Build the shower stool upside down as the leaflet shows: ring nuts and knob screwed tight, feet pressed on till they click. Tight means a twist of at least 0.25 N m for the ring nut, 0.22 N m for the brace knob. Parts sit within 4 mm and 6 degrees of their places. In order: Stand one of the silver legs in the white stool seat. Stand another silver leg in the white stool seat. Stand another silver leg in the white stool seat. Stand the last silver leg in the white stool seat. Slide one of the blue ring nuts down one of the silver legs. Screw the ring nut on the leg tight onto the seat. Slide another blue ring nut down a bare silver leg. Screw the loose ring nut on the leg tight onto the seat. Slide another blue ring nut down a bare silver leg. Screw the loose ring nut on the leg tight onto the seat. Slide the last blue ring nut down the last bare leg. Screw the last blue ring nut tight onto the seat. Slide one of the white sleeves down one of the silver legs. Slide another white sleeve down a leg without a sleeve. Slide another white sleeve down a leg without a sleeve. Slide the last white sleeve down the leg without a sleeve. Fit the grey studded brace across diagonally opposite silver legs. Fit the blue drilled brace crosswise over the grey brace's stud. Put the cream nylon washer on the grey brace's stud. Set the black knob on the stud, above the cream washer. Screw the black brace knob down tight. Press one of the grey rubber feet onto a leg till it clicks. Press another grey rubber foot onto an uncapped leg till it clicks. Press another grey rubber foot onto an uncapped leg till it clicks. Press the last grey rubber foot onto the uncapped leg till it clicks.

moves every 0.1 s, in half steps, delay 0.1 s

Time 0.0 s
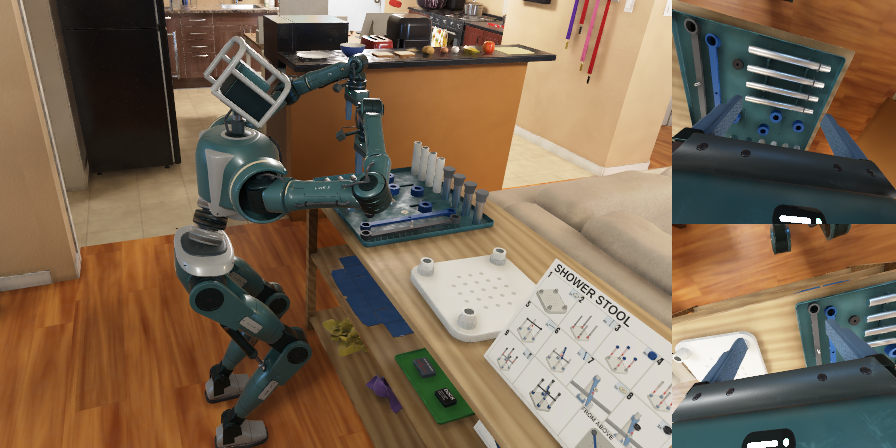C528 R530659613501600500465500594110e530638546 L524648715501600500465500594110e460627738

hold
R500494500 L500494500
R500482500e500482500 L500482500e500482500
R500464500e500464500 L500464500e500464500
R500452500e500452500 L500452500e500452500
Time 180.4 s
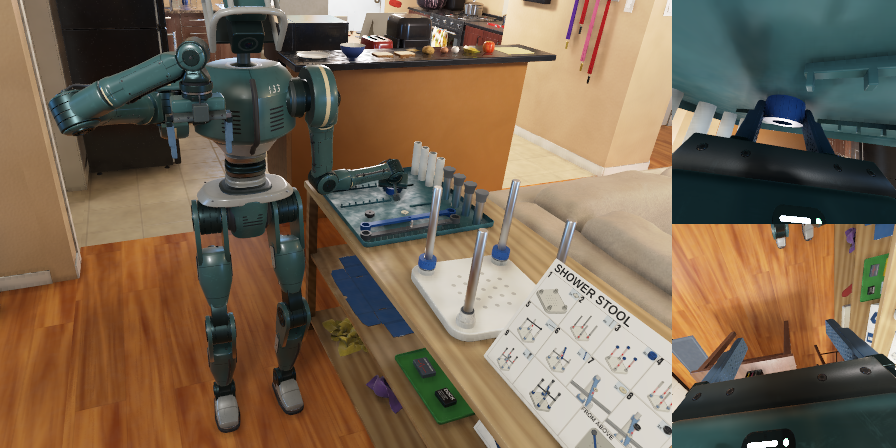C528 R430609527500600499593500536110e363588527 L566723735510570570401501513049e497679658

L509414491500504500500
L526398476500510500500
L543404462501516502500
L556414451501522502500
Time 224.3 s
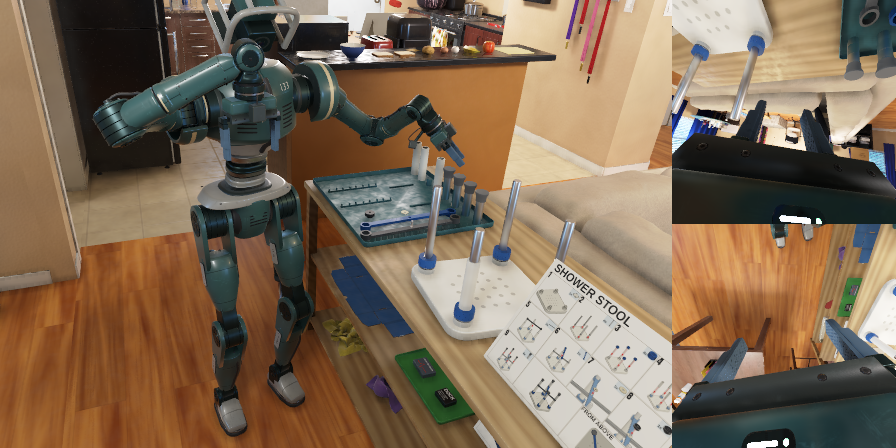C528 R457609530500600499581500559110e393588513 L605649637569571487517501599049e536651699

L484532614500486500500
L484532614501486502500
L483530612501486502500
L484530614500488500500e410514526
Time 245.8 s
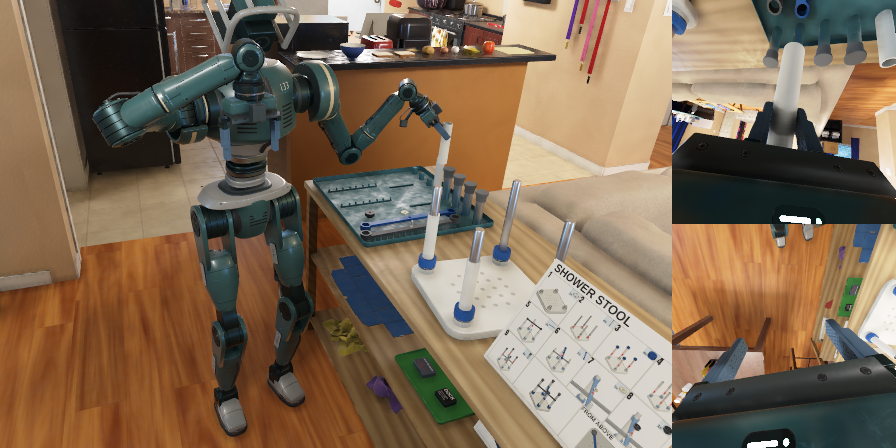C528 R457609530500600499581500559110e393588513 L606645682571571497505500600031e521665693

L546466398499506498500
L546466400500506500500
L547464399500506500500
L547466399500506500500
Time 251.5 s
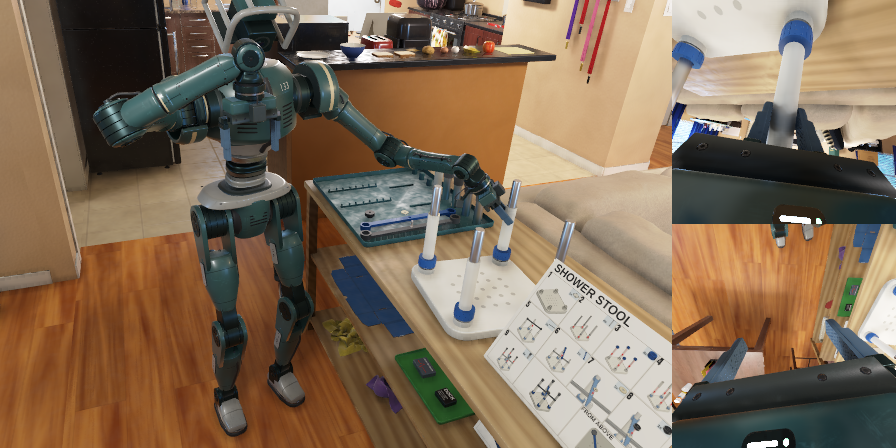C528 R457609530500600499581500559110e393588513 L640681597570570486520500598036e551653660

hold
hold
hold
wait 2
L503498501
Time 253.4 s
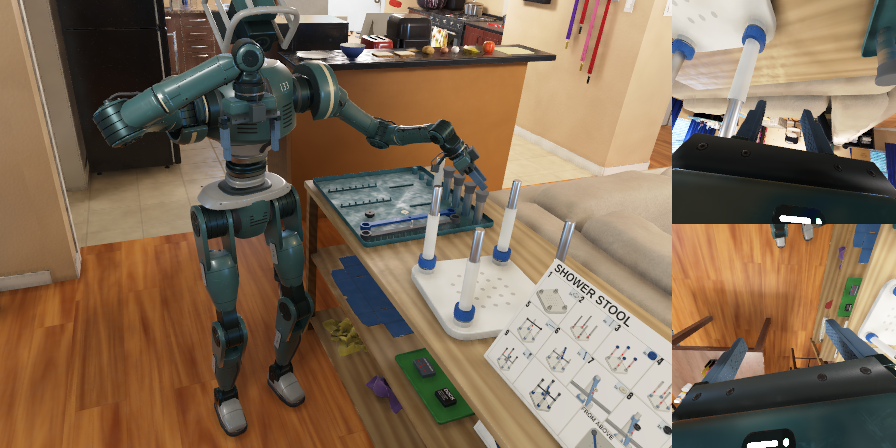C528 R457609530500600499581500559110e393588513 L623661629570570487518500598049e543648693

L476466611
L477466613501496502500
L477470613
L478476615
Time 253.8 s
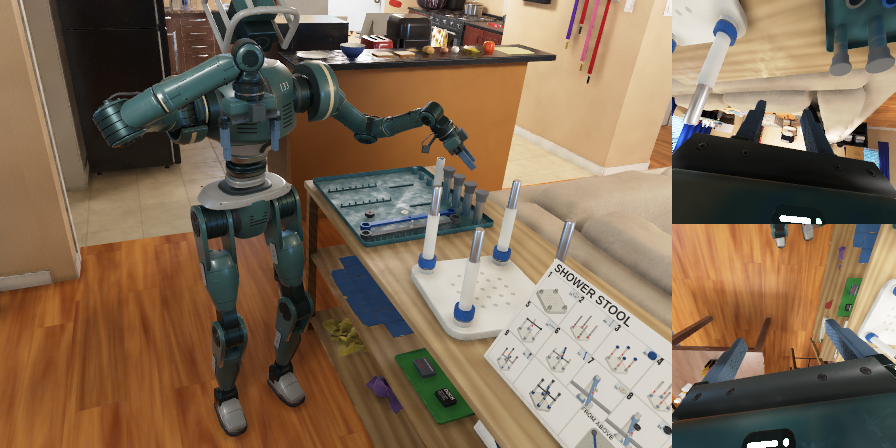C528 R457609530500600499581500559110e393588513 L619655649570570488516500599049e534649702

L476486616500496500500
L476498616
L477508613500496500500
L478524615
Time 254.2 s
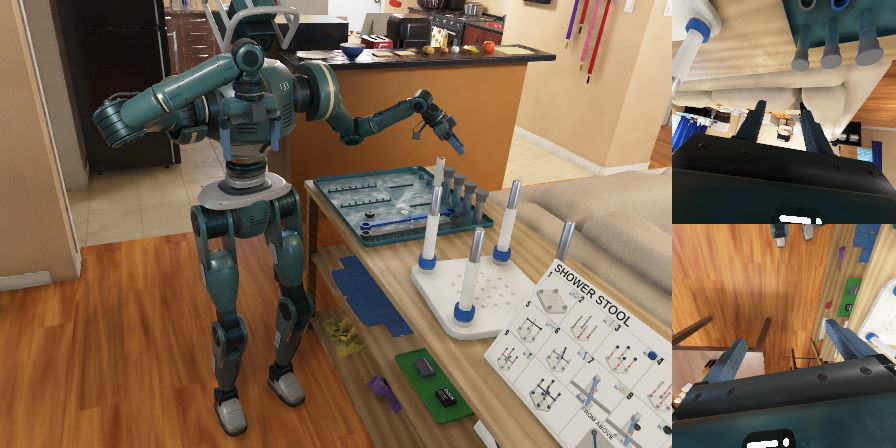C528 R457609530500600499581500559110e393588513 L614653672570570489514500599049e521653708

L479536612501496502500
L478546606
L478550601500496500500
L479554603e441504508
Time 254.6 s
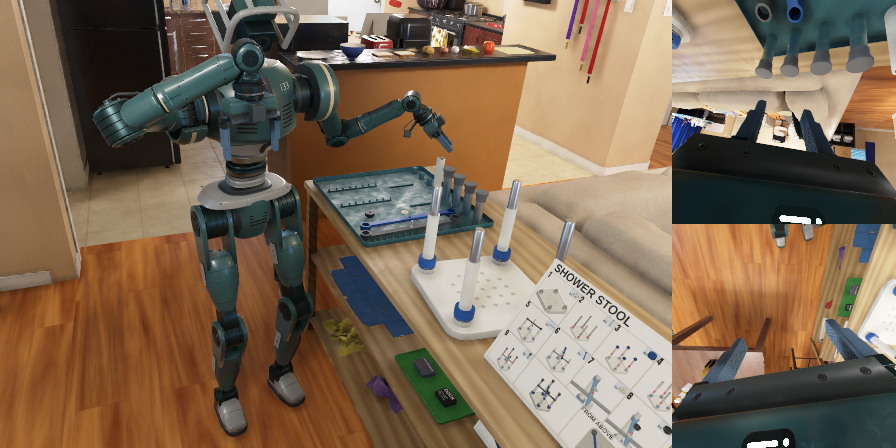C528 R457609530500600499581500559110e393588513 L609660695570571491512500599049e507656710

L480554602
L479554600500498500500
L478554601500496500500
L478554601
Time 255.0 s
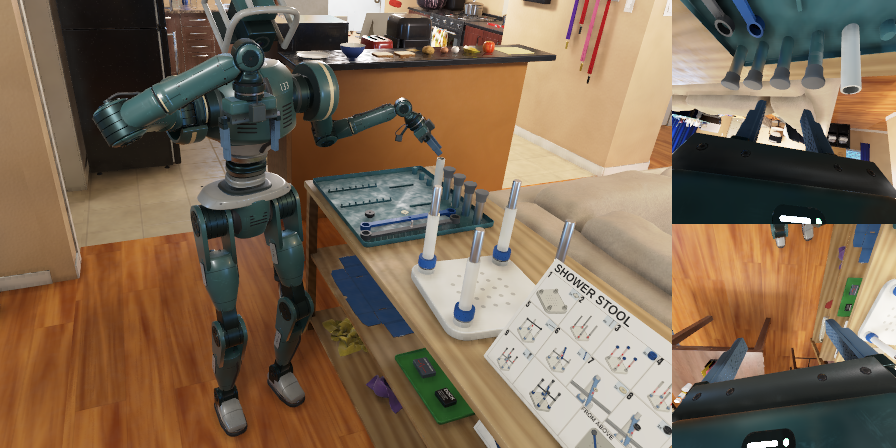C528 R457609530500600499581500559110e393588513 L605672716570571492511501599049e496657712

L479554603502496499500
L479554603
L479550596500496500500
L487530558
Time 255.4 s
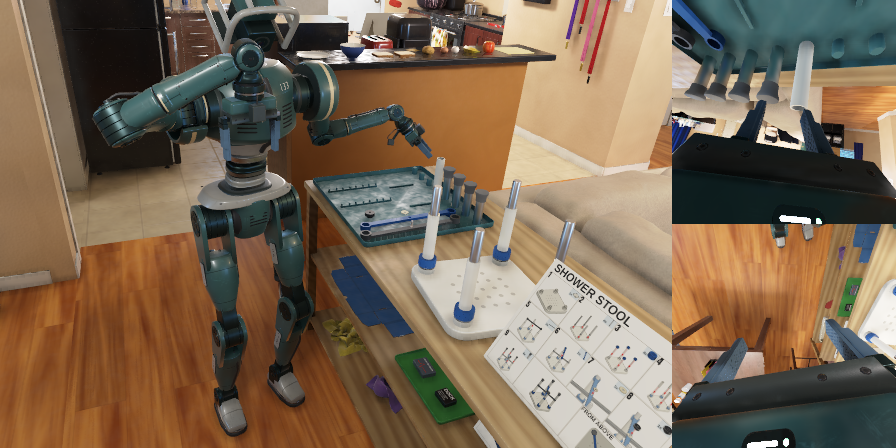C528 R457609530500600499581500559110e393588513 L600683738571571494509500600049e492656713

L496510522
hold
hold
hold
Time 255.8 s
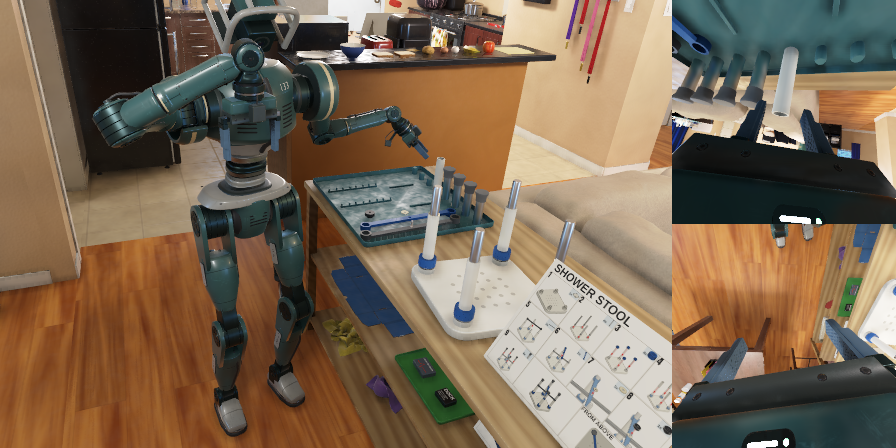C528 R457609530500600499581500559110e393588513 L599686743571571494508500600049e493655713

hold
hold
L500502500
hold
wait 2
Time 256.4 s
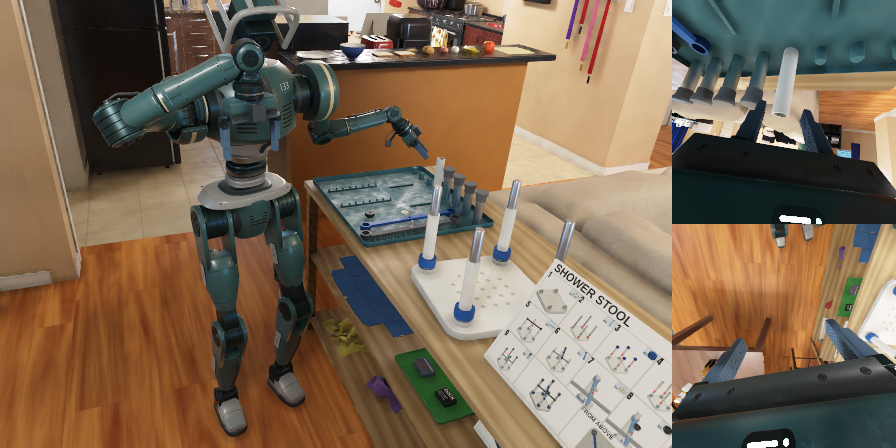C528 R457609530500600499581500559110e393588513 L599686743571571494508500600049e493656713

L528524497
L555550497
L568562497
L563558497
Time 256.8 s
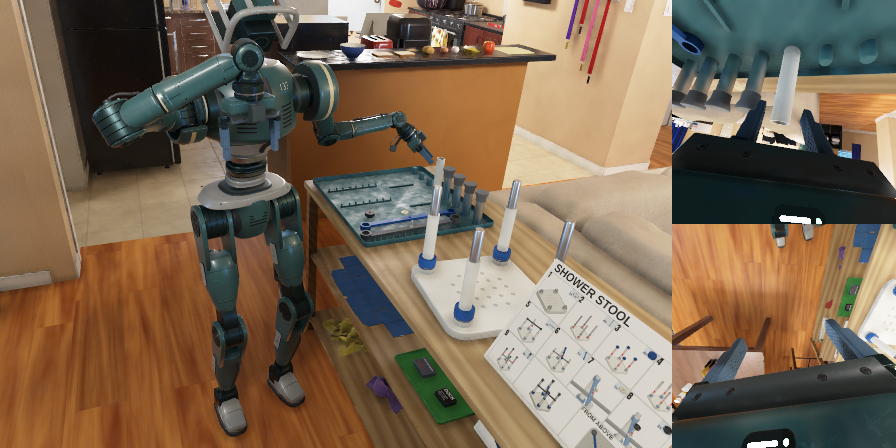C528 R457609530500600499581500559110e393588513 L608694742570571494508501600049e502656712

L546542497503500501500
L528526497
hold
L503502501
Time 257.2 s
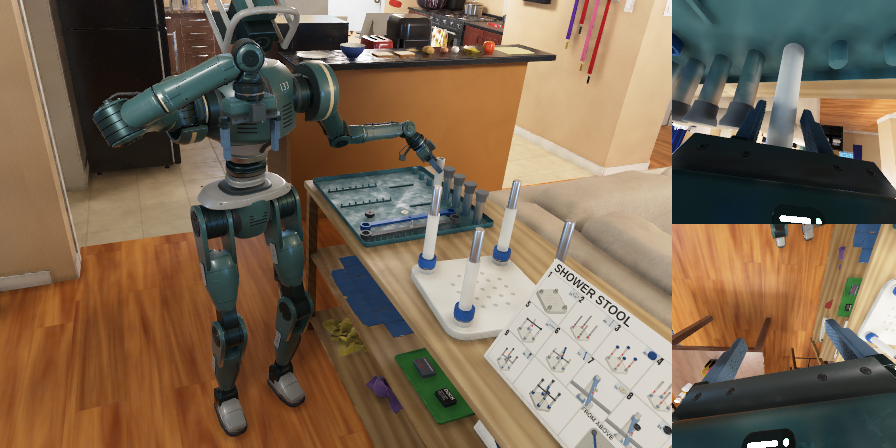C528 R457609530500600499581500559110e393588513 L614700741570571495508500600049e509656710

hold
L500500500500500500460
L500500500500500500460
L500500500500500500460
L500500500500500500463
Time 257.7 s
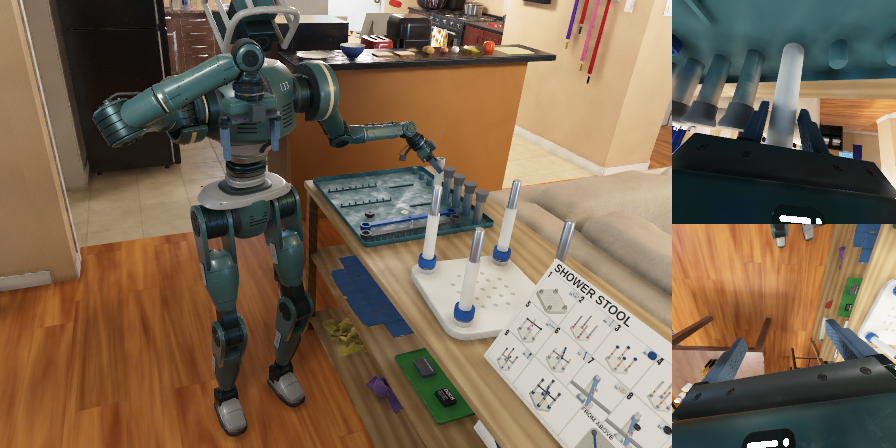C528 R457609530500600499581500559110e393588513 L614700741570571495508499600033e509656710

hold
hold
L500494500
L500454500
L500410500
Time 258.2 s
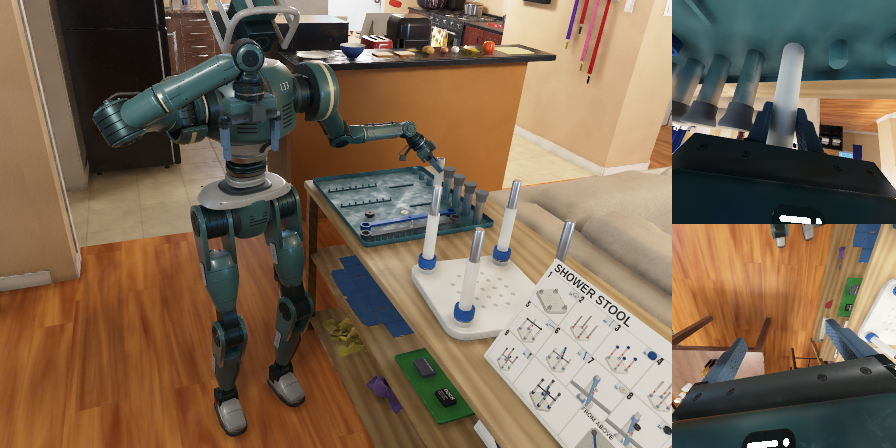C528 R457609530500600499581500559110e393588513 L614700741570571495508500600032e509656710

L500386500
L501384497500502500500
L503384496499506498500
L501390488498508501500
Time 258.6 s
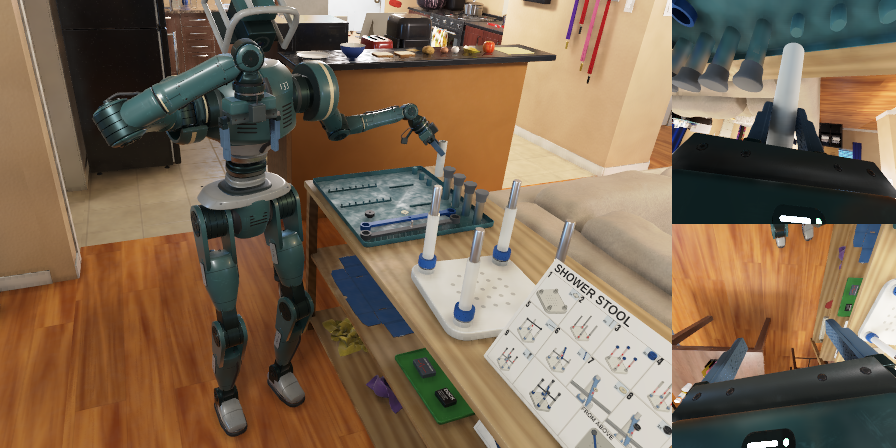C528 R457609530500600499581500559110e393588513 L614679741570571495508499600032e507651715

L501402462500508500500
L503420431500508500500
L505448405500510500500
L505472392500510500500
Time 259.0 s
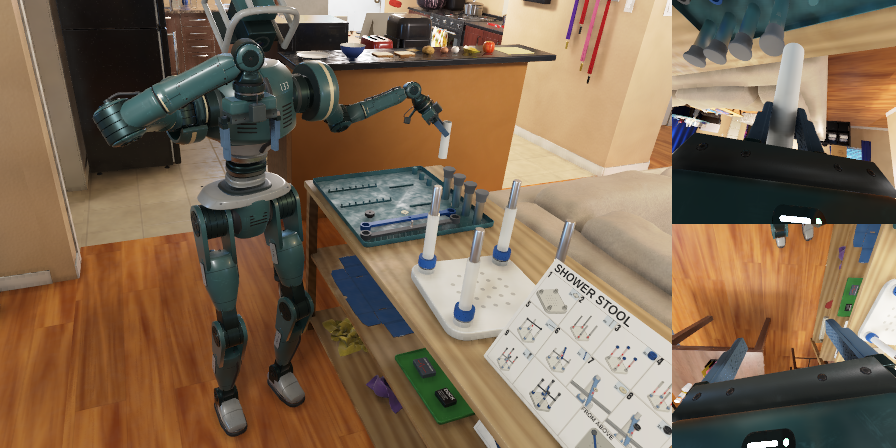C528 R457609530500600499581500559110e393588513 L615657732570571490514499599032e508645719

L503490384500508500500
L502498385498508501500
L502500382498508501500
L505500383500508500500
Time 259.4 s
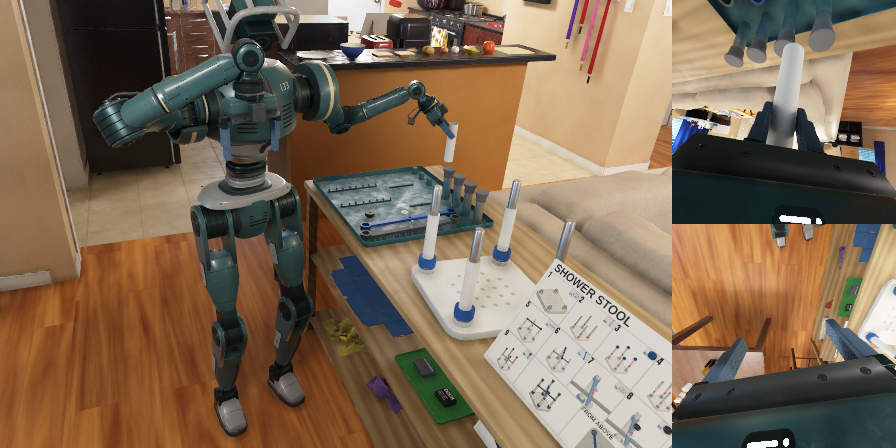C528 R457609530500600499581500559110e393588513 L616655708569571486520500598032e510647717

L503500384500508500500
L502500382500508500500
L503500384500508500500
L503500384499508498500
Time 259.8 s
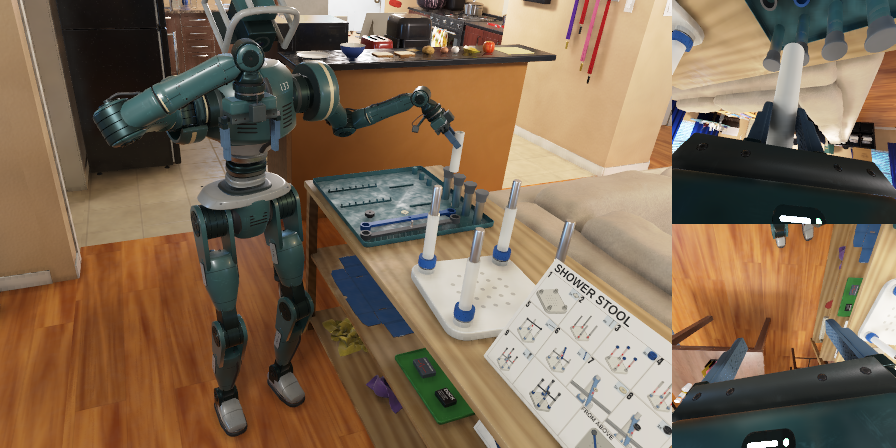C528 R457609530500600499581500559110e393588513 L616655683568571483525499597032e516648714

L503502386497508499500
L503500386498508501500
L503500386500508500500e558478482
L503500384500508500500
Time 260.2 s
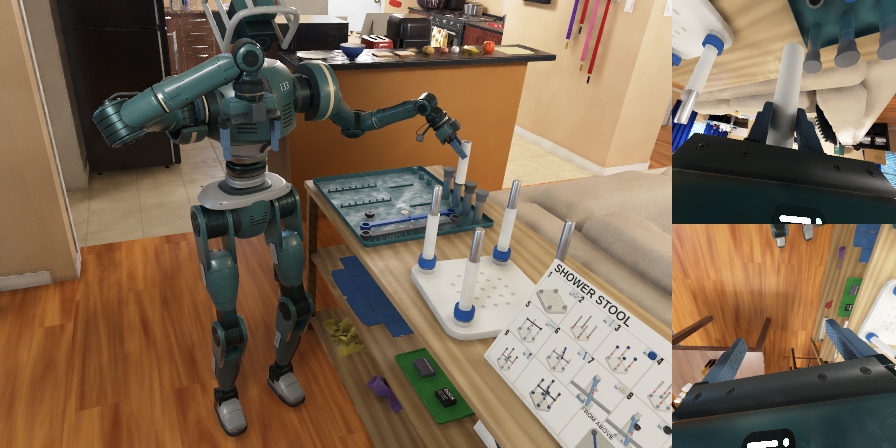C528 R457609530500600499581500559110e393588513 L617655662567571479530500595032e523647711

L503496384500508500500
L503492384500508500500
L504486385500508500500
L503482388498508501500e577436463
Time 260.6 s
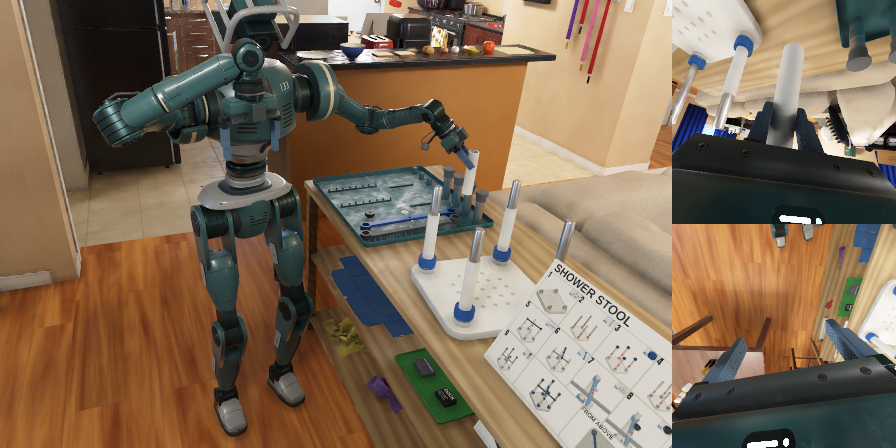C528 R457609530500600499581500559110e393588513 L618654638566571476535499594032e537641706

L502476402498508501500
L502476416500506500500
L503476427500506500500
L504476437
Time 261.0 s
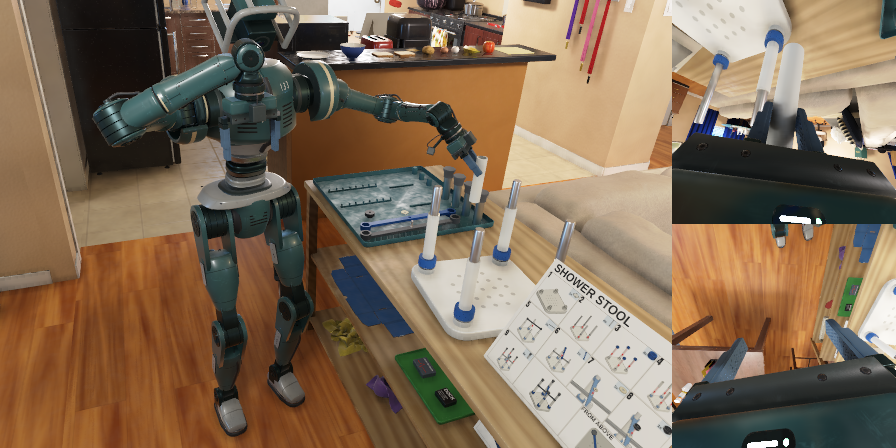C528 R457609530500600499581500559110e393587513 L619650617565571473539499592032e552627698

L504474442498504501500e525516449
L504474442498504501500e517554433
L503470431500506500500e518558417
L503460413499506498500
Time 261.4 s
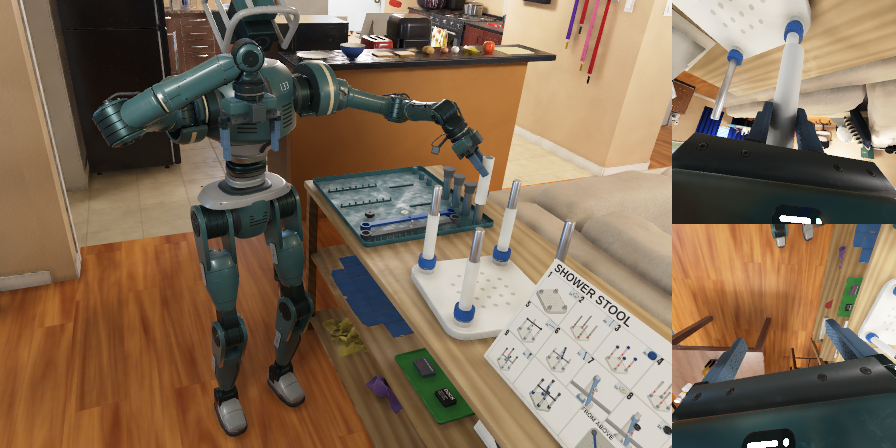C528 R457609530500600499581500559110e393588513 L620644602563571470542500591032e560630683

L503452400499508498500
L502446394500508500500
L503444393500508500500
L503446395499508498500
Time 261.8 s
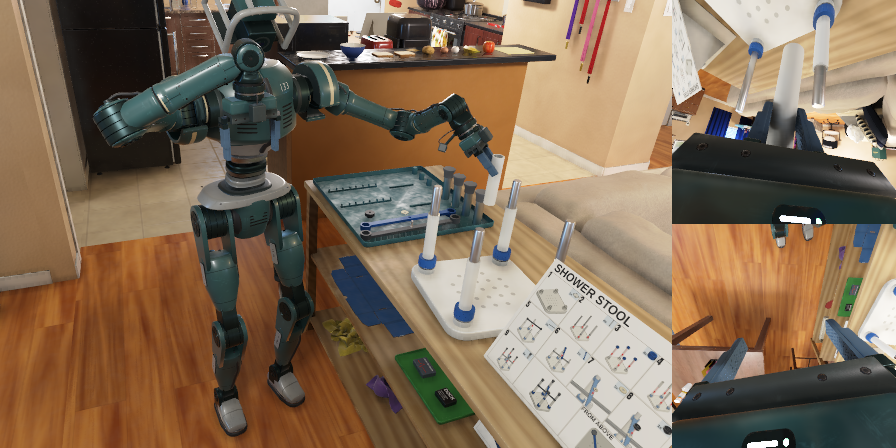C528 R457609530500600499581500559110e393588513 L620636585562571468546500589032e563633665

L503446395499508498500
L504448397497506499500
L504446394497506499500
L504448394499508498500
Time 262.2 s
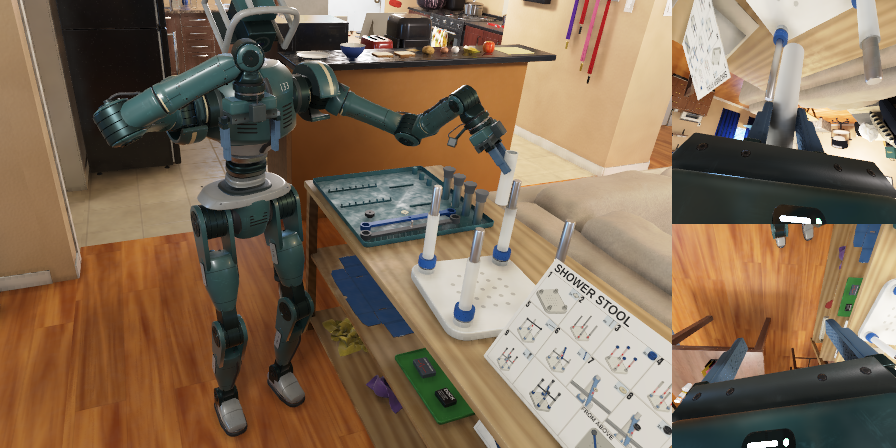C528 R457609530500600499581500559110e393588513 L621624560560571464551500586032e564625635

L503456413
L501476454
hold
hold
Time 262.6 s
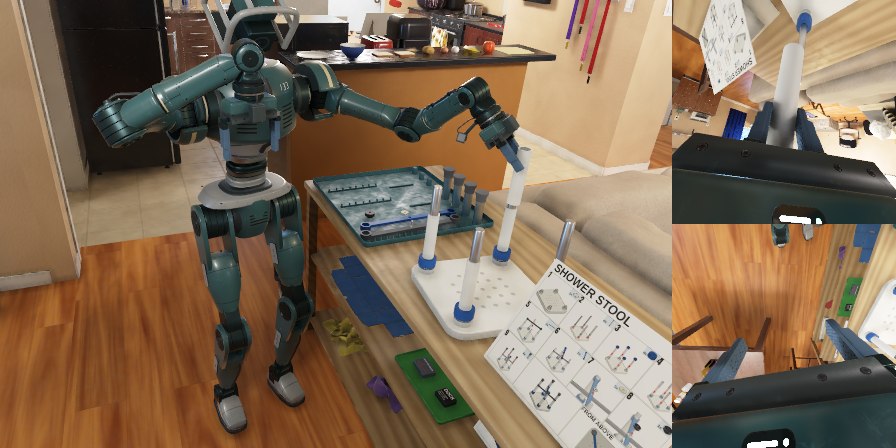C528 R457609529500600499581500559110e393588513 L621616546559571463554499584032e561618624

hold
hold
hold
L500500500 B506498504
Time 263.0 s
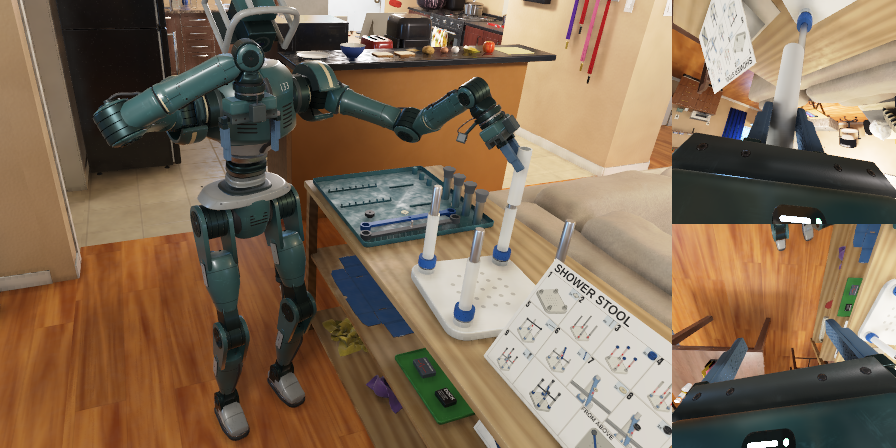C528 R457609530500600499581500559110e393588513 L621617546559571462554500584032e561618625

B517493511
B530488521
B542483529
B551481535
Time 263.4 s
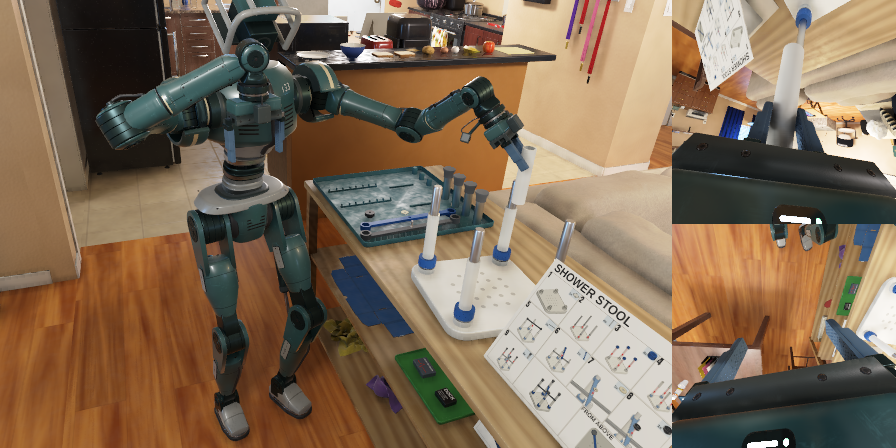C528 R462609524501600499579500561110e398588505 L625616546561571464551500586032e563618622

B558479540
B560478542
B559478541
B555479538
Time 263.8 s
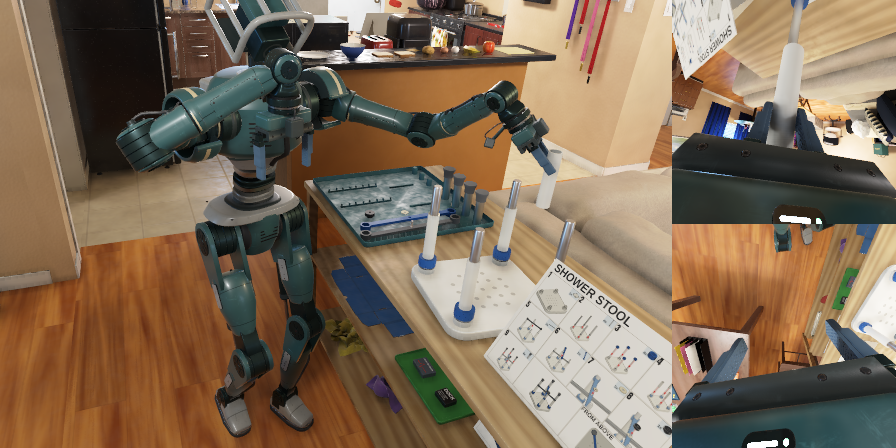C528 R481609504500600499572500569110e419588478 L641617543564571471542500591032e571618612

B550481534
B539485528
B528489520
B514494510
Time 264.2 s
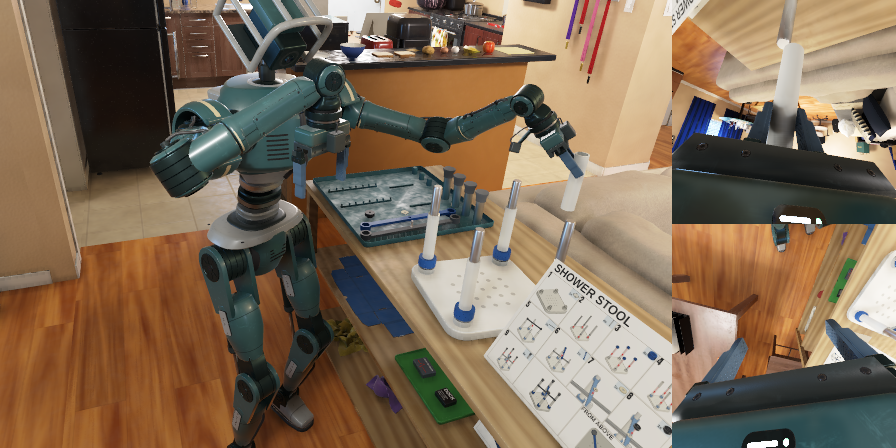C528 R502609485500600500564500577110e444588453 L656617542567571478532500595032e579618603

hold
hold
hold
hold
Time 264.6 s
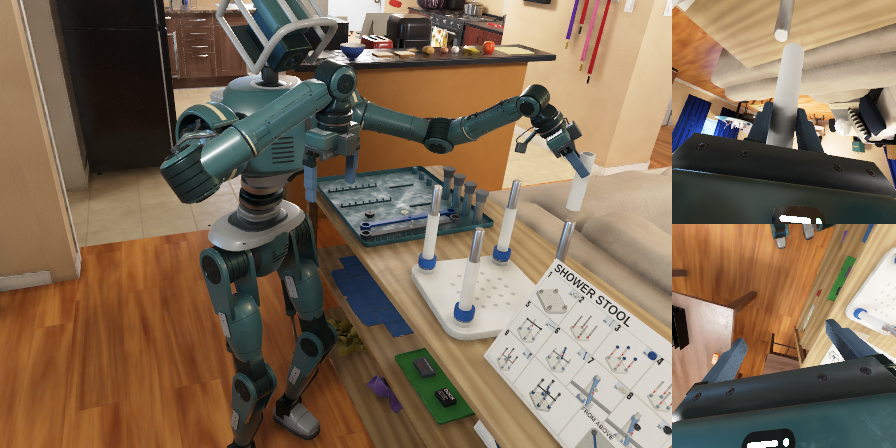C528 R503609485501600499563500577110e445588452 L657616542567571479531500595032e580618603

hold
hold
hold
hold
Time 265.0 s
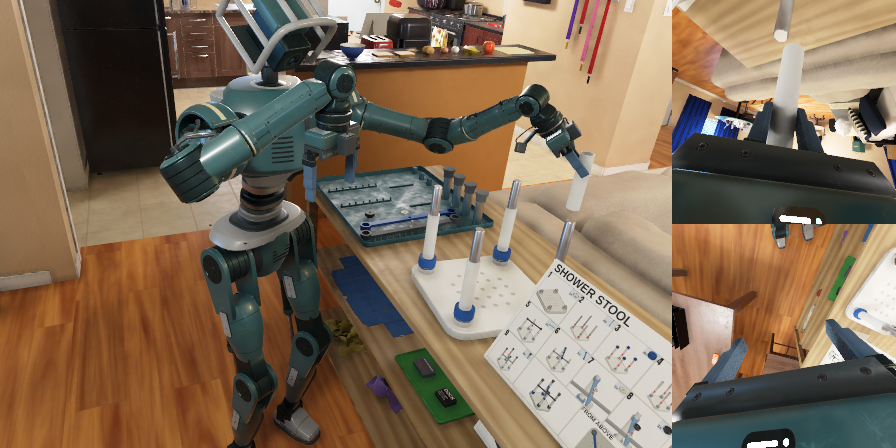C528 R503609484501600499563500577110e445588452 L657617542567571479531500595032e580618603

Le504488516
Le509472527
Le509464536
Le507462532
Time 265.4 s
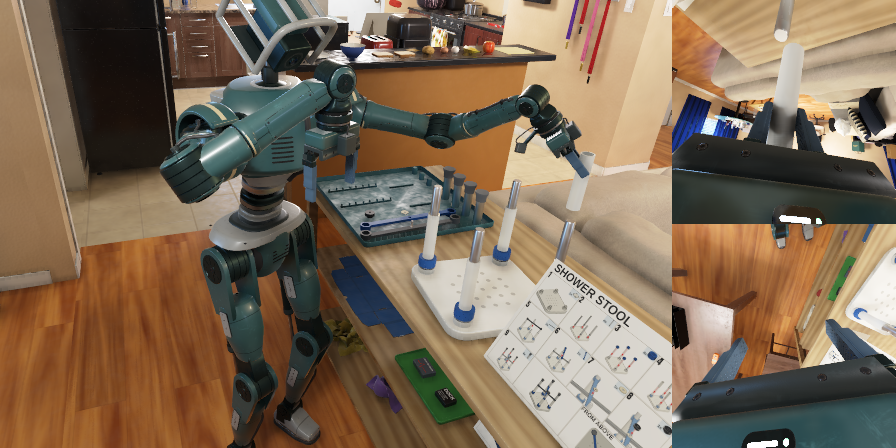C528 R503609484501600499563500577110e445588452 L657617542567571479531499595032e580616605

Le506462529
L500500500e504464525
Le503464523
L501500502e504462521
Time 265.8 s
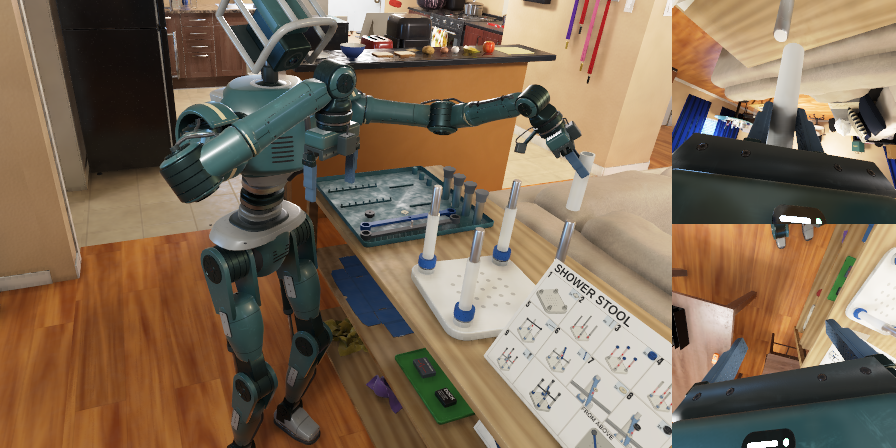C528 R503609484501600499563500577110e445588452 L657617542567571479531500595032e582608611

Re500500500 Le500458518
Le500458513
L498500501e499458512
Le496458513
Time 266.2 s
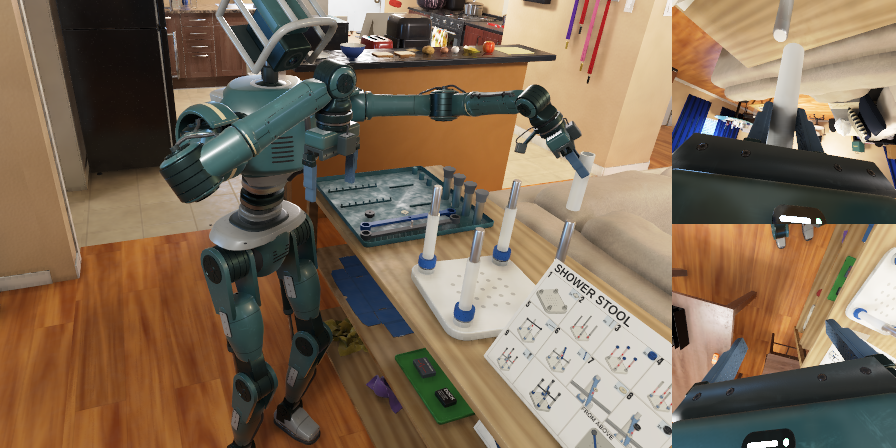C528 R503609484501600499563500577110e445588452 L657617542567571479531500595032e582600615

Le496460509
L500500500e496462502
L500500500e495460503
Le496468500
